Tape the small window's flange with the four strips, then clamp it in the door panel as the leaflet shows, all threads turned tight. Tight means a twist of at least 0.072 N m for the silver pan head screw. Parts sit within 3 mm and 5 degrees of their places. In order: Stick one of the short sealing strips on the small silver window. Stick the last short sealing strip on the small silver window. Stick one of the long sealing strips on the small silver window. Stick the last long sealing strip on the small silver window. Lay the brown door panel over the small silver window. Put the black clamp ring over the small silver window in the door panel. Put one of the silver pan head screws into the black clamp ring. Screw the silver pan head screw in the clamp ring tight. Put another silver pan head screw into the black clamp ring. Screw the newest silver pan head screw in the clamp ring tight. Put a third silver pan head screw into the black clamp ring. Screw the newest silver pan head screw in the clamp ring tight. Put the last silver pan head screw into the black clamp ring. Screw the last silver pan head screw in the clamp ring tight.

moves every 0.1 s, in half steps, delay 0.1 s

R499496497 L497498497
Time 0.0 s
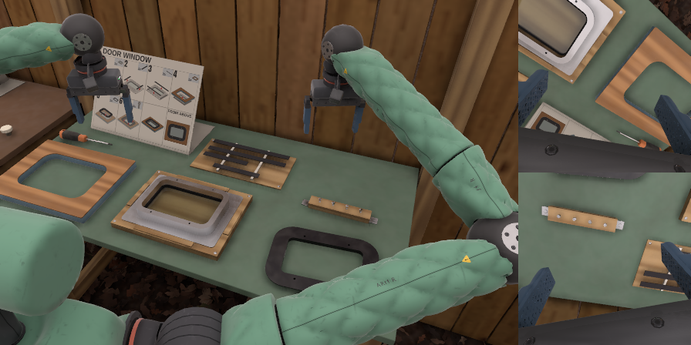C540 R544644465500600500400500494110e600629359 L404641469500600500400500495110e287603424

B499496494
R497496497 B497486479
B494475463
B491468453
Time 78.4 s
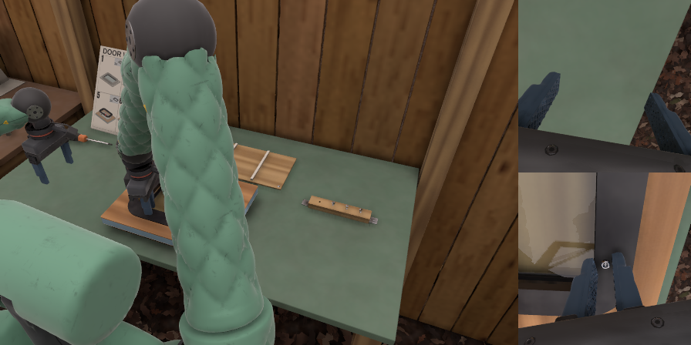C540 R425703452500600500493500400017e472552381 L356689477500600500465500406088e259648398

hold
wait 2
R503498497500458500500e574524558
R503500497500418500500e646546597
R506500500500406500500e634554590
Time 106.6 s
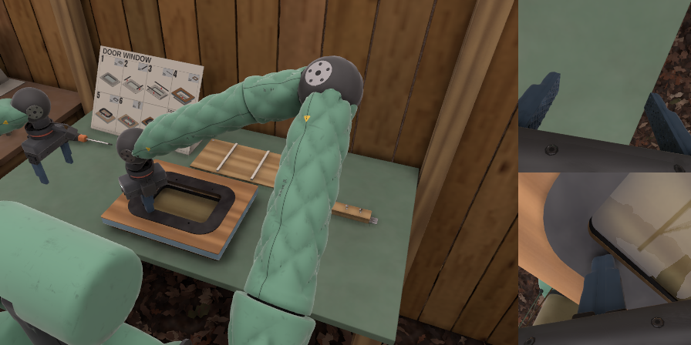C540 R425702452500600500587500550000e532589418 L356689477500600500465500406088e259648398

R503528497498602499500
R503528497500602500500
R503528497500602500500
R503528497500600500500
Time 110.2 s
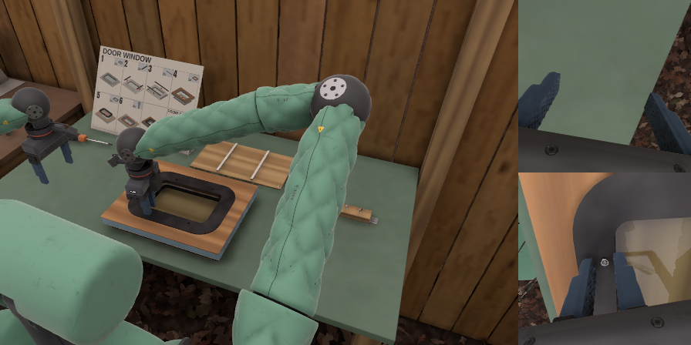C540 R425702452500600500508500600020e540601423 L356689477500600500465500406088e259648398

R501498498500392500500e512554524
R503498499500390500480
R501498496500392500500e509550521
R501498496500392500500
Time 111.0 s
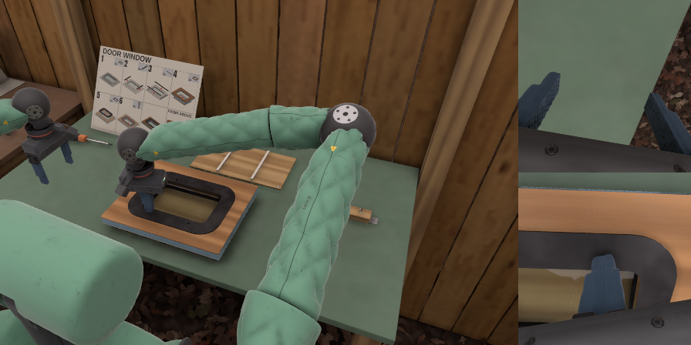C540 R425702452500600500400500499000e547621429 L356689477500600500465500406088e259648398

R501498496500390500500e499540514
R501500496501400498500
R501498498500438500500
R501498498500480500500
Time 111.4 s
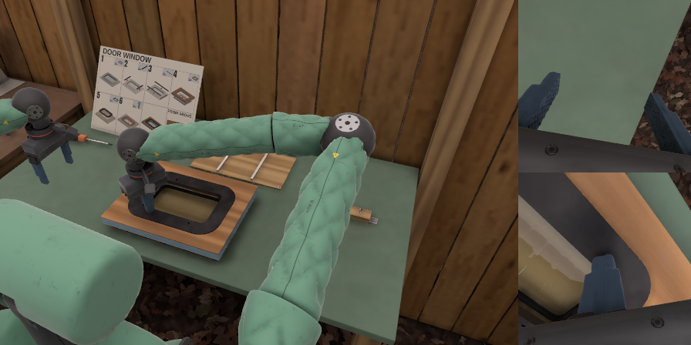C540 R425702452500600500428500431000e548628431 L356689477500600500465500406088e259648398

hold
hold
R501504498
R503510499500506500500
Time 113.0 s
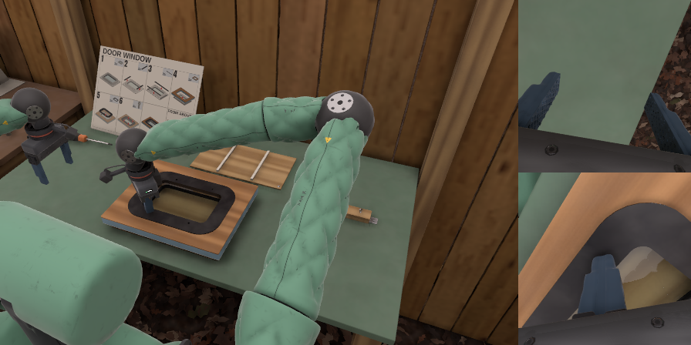C540 R424702452500600500458500591000e543612427 L356689476500600500465500406088e259648398

R504530500500604500500e475478499
R504530500500602500500e475478499
R504530500500604500500e471476497
R503530497500606500500e469474496
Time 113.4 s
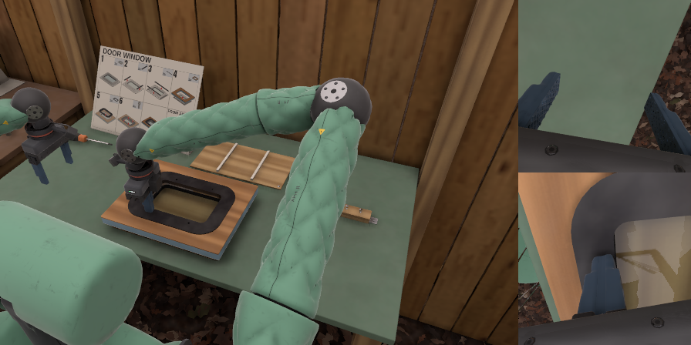C540 R424702452500600500532500595000e540604424 L356689477500600500465500406088e259648398

R503530497500606500500e465472495
R502530494500602500500e464472494
R502530494500602500500e459470494
R500528494500604500500e455468493
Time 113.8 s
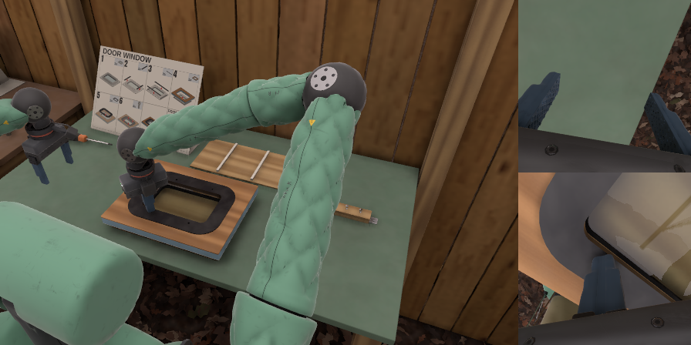C540 R425702453500600500589500545000e535594420 L356689477500600500465500406088e259648398

R500528496500604500500e452466491
R500528496500602500500e448466490
R499528497500604500500e442464488
R499528497501606503500e439462484
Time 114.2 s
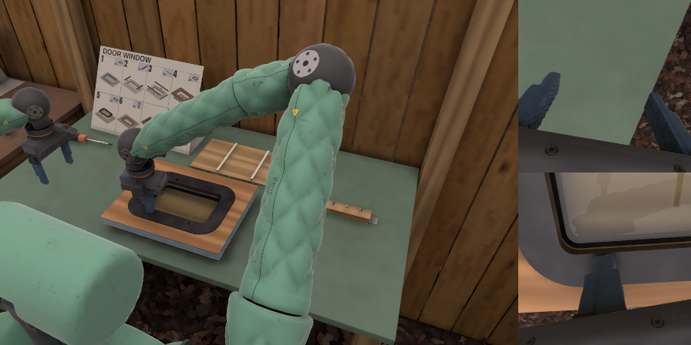C540 R425702452500600500596500471000e527583414 L356689476500600500465500406088e259648398

R498528499501604503500e435462485
R500528500500602500500
R500528500500604500500
R500526500502598501500
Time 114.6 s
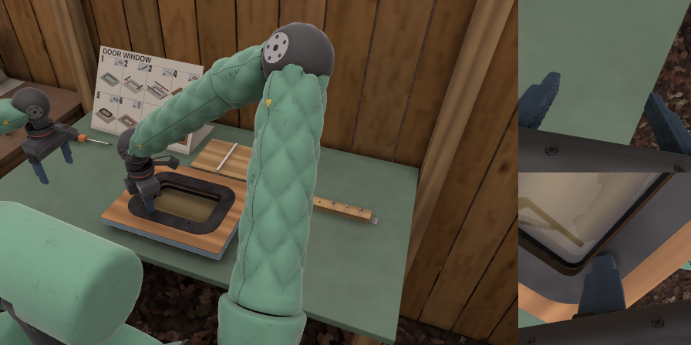C540 R425702452500600500549500413000e516571407 L356689476500600500465500406088e259648398

R502516501502562501500
R502504501500522500500
R502498501500506500500
R503494499502502501520
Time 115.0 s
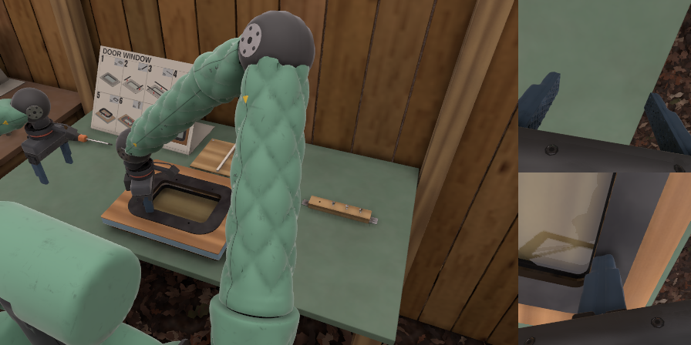C540 R425702452500600499514499401000e507565402 L356689477500600499465500406088e259648398

R501492496
hold
hold
hold
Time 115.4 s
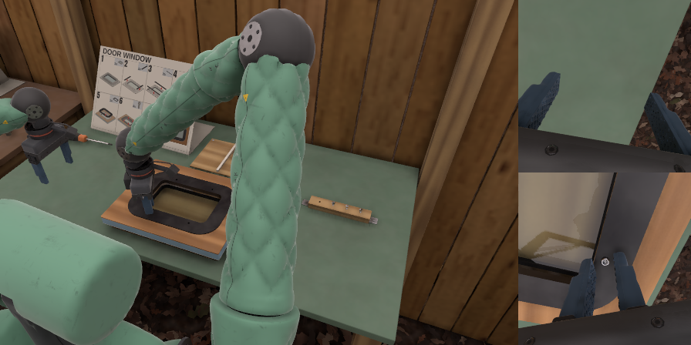C540 R425701452500600500513500401020e507564401 L356689476500600500465500406088e259647398

hold
hold
hold
R501488496
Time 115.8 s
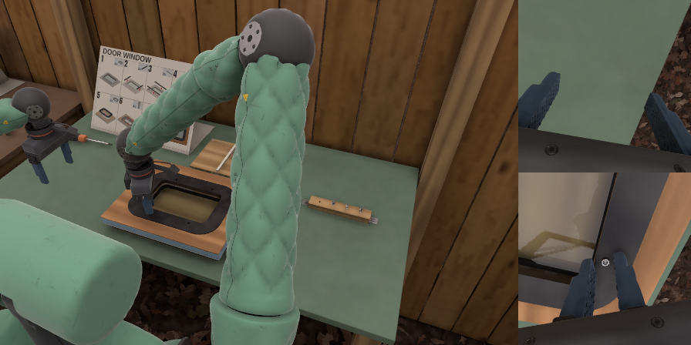C540 R425702452500600500513500401020e507564401 L356689477500600500465500406088e259647398

R503478497
R515478500500494500500
R532482502500486500500
R561490505500474500500
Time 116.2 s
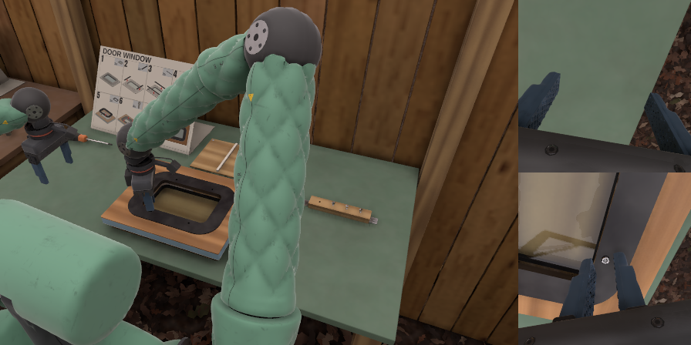C540 R427698452500600500516500401020e510563399 L356689476500600500465500406088e259647398

R587496509500464500500
R601498510500458500500
R604498509500456500500
R604498509500456500500
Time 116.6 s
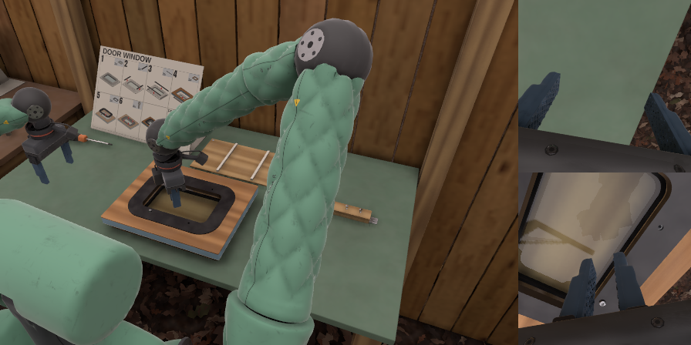C540 R446697455500600500543500410020e529567398 L356689477500600500465500406088e259647398

R603498511500456500500
R601498510501456498500
R603498511501454498500
R606498510500454500500
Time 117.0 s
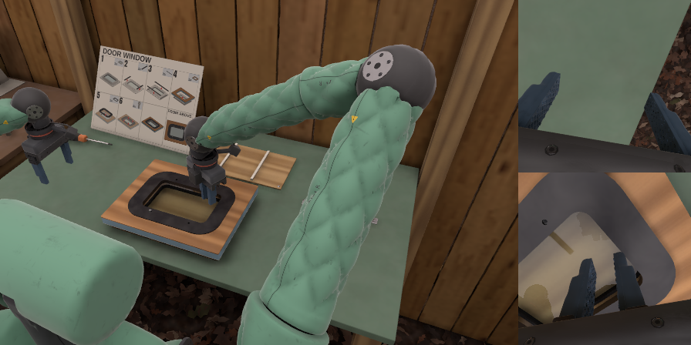C540 R468697457500600500571500430020e553575394 L356689477500600500465500406088e259648398

R606500510500456500500
R605500512500456500500
R603498511501454498500e600584475
R606498510501454498500e617620476
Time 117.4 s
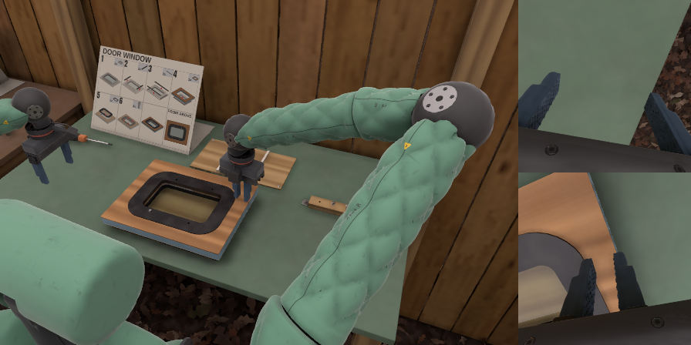C540 R491697460500600500591500458020e575586386 L356689477500600500465500406088e259648398

R606500510500454500500e615636475
R605500512500454500500e597628472
R605498512500456500500e569594467
R603498511501456498500e550558462
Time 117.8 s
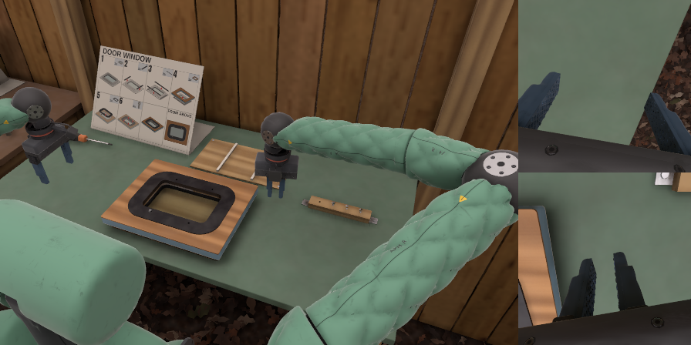C540 R514698463499600500600501492020e600612378 L356689477500600500465500406088e259648398

R600496510501456498500e536538463
R601498510500456500500e532536463
R603500511500454500500e529536466
R597504511500456500500e525532471
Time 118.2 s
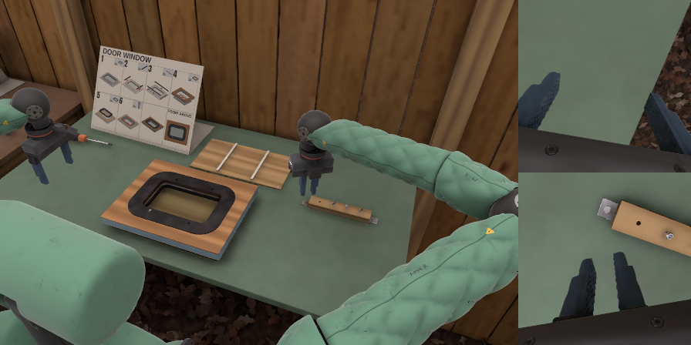C540 R537697466500600500597500526020e611623366 L356689476500600500465500406088e259648398

R587510509501462498500
R562524506501474498500
R536534501500484500500
R515532500
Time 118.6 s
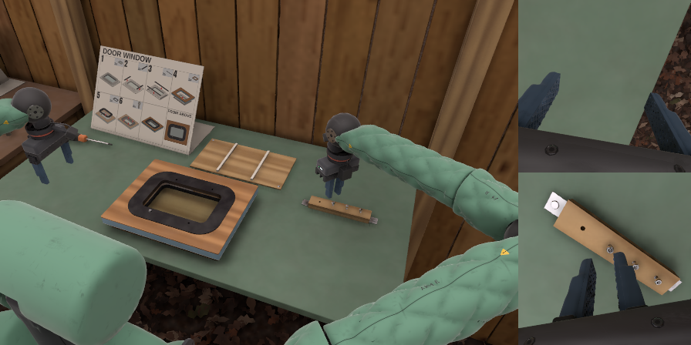C540 R553702468500600500587500549020e616630359 L356689477500600500465500406088e259648398

R504520500
R498508499503500499500
R499500497
hold
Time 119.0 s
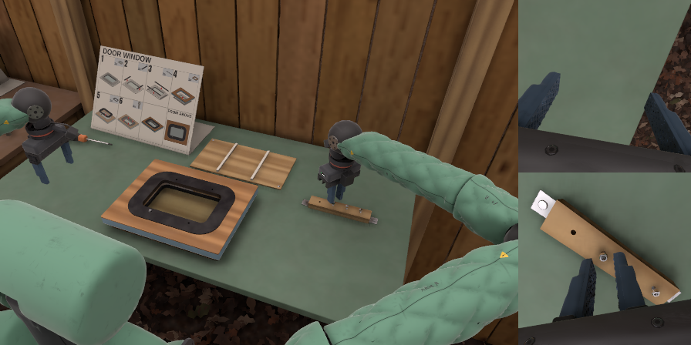C540 R554706468500600500586500550020e617632359 L356689477500600500465500406088e259648398

hold
R498508499
R498518499
R498518499
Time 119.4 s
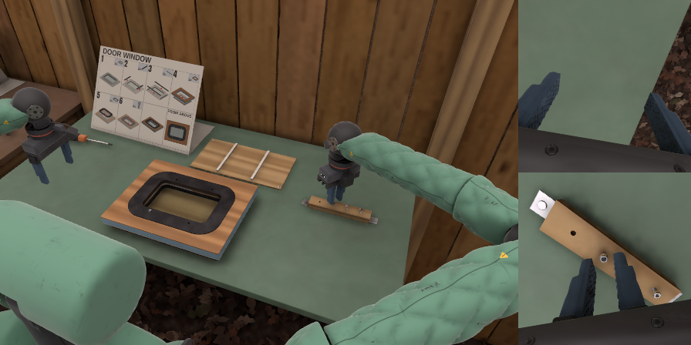C540 R554707468500600500586500550020e617633359 L356689477500600500465500406088e259648398

R498512499e494498515
R501504498500500500500
hold
hold
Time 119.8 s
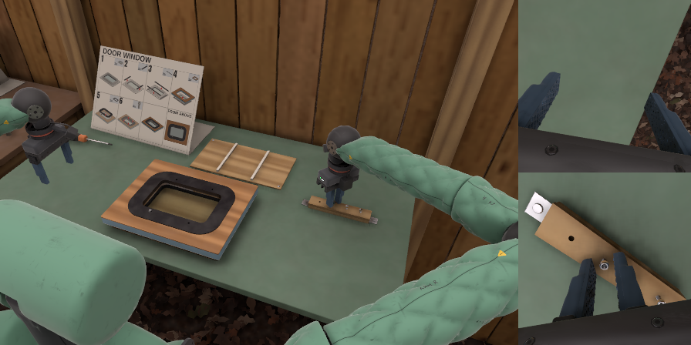C540 R554710468500600500587500550020e617633360 L356689477500600500465500406088e259648398

R499498497500500500480
hold
hold
hold
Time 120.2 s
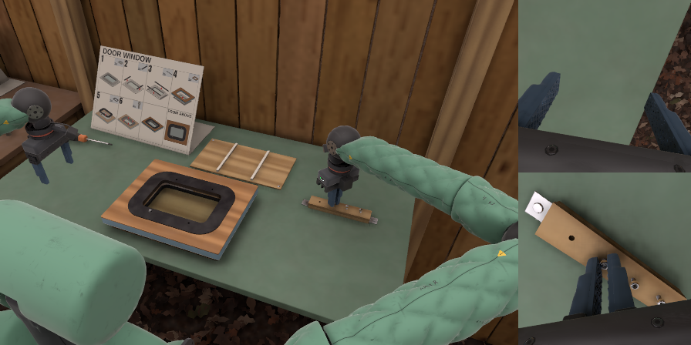C540 R554710468500600500587500550008e617633360 L356689477500600500465500406088e259648398

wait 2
R501478498
R496456499500496500500
R478436500500476500500
R456426502500452500500e477466530
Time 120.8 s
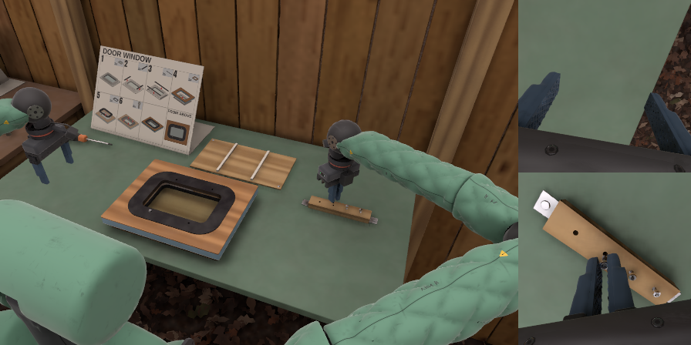C540 R553704468500600500585500553008e617632360 L356689477500600500465500406088e259648398

R429446504500426500500e471468545
R407472506500404500500e467482562
R401492506500394500500e464490569
R400496507500390500500e460492572
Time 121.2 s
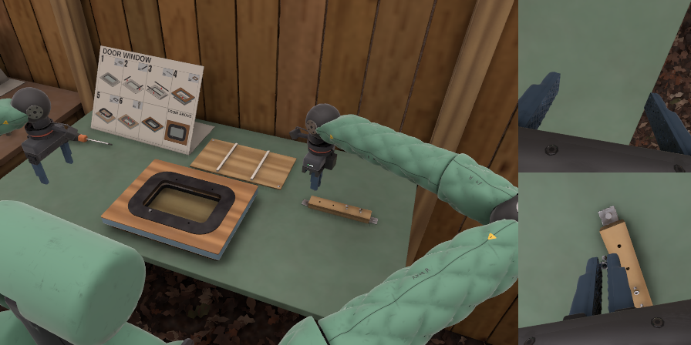C540 R536695470500600500538500592008e612626366 L356689477500600500465500406088e259648398

R403498506500394500500e461496571
R402498504499392502500e456496573
R399498505499390502500e453500574
R403498506500394500500e453506574
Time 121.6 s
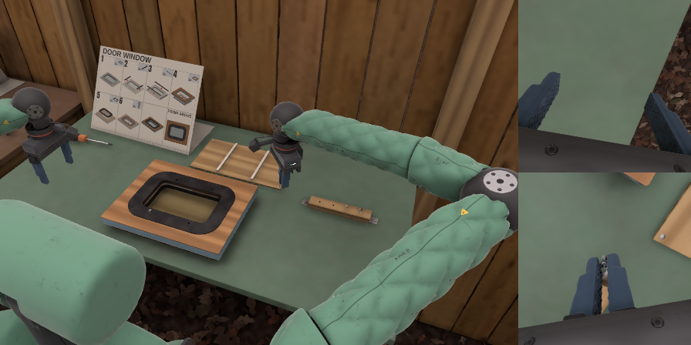C540 R515695471500600500458500591008e604624380 L356689477500600500465500406088e259648398

R401498506500392500500e449506574
R405498505499394502500e448506570
R403498506499392502500e442512574
R403496506502392501500e441512571
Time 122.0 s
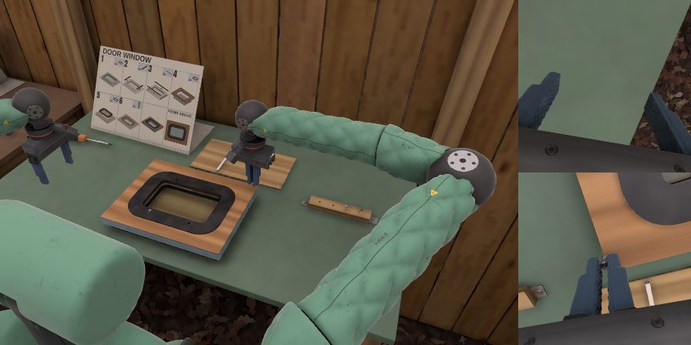C540 R493695473500600500405500531008e594624395 L356689477500600500465500406088e259648398

R408498504500398500500e440514569
R412496504499402502500e440516564
R426498503499418502500e448518555
R443500503502436501500e457516543
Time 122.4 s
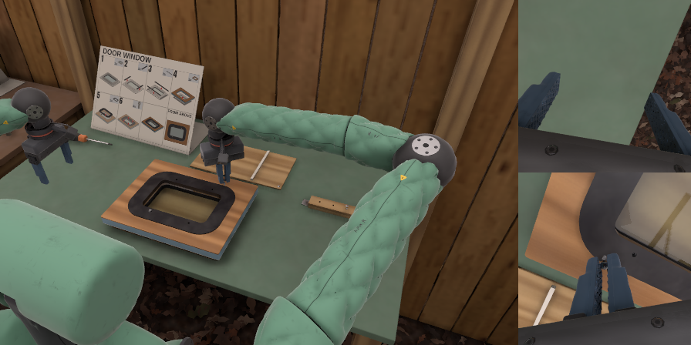C540 R472695475500600500410500457008e581625409 L356689477500600500465500406088e259648398

R467506502502460501500
R484510498500480500500
R494506498500492500500
hold
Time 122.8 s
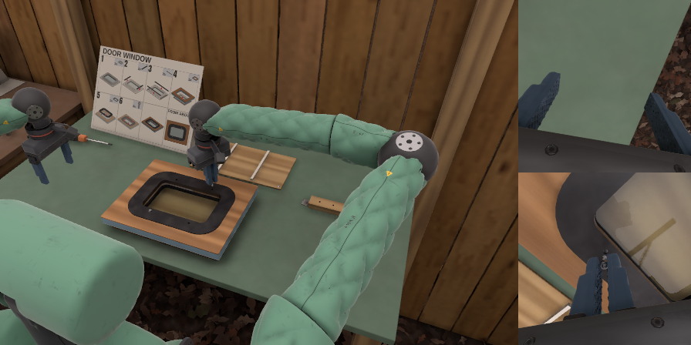C540 R465697475500600500424500435008e576628414 L356689477500600500465500406088e259648398

hold
hold
Re487474501
Re479444494
Re471430491
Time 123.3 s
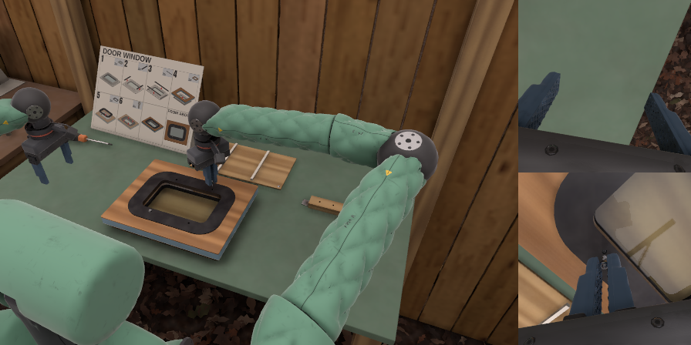C540 R465697476500600500424500435008e575625414 L356689477500600500465500406088e259648398

Re467432491
Re462432491
Re462438491
Re459438490
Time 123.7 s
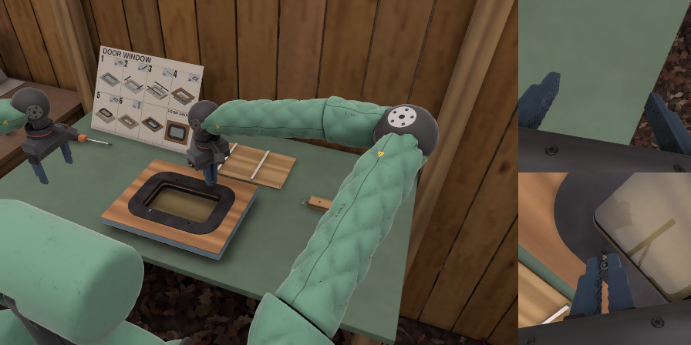C540 R465697475500600500424500435008e569608410 L356689477500600500465500406088e259648398

Re454436490
Re452440491
Re445440491
Re444444490
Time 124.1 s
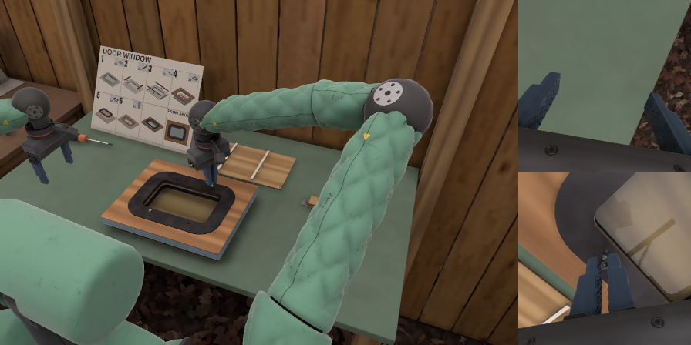C540 R465697475500600500424500435008e560593406 L356689477500600500465500406088e259648398

R503496499e441448491
Re441452491
Re436452492
Re436456494
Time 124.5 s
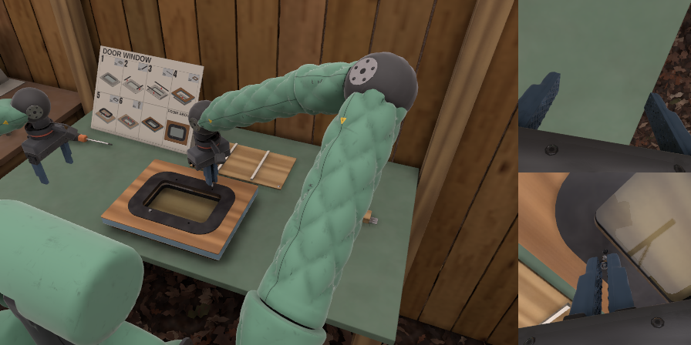C540 R465697476500600500424500435008e549580402 L356689477500600500465500406088e259648398

Re455476499
hold
hold
hold
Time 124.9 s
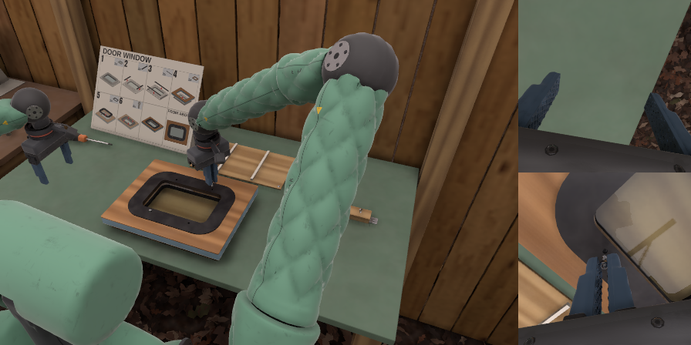C540 R465697475500600500424500435008e540572399 L356689477500600500465500406088e259648398

hold
R501498498502502501500
R500502496502508501500
R500506494500512500500e504520521
